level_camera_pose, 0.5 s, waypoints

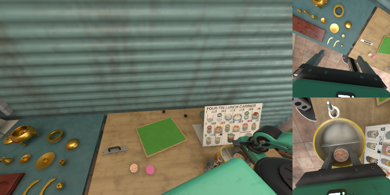R 486 609 231, -1 100 -1, -12 1 99, 51. L -548 286 243, 0 100 0, 94 0 34, 110. Base. Head -20 40. Camera 788, 0 65 76, 100 0 0
R621652308499600499488501599051 L363572311500600500594500534110 B500500500 E500500

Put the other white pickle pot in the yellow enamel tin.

R622645308500600500488500599051
